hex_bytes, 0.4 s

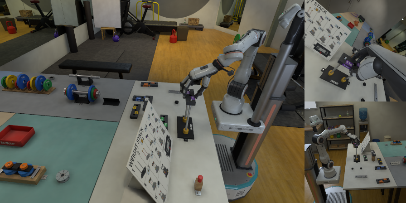R 255 556 903, -7 100 4, -99 -7 13, 44, tips 28 57 176, 42 122 181, 9 123 179, -14 53 84, -30 54 77. Base. Camera 807, 1 56 83, 100 -3 0

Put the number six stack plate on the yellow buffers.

7FA7EA8757F27F2800C96800800800800800800800800800800800800800800800800800800
